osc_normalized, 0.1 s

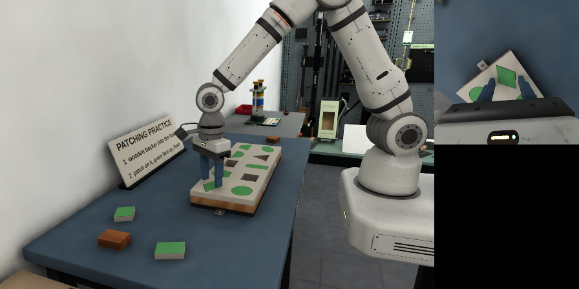R 525 143 70, 0 0 -100, 81 -59 0, 50. Base. Camera 294 863 420, 27 -91 -32, -96 -28 -1

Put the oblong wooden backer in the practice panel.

[0.059, 0.089, 0.031, 0.000, -0.001, -0.089, -0.01, 0.000, 0.000, 0.000]
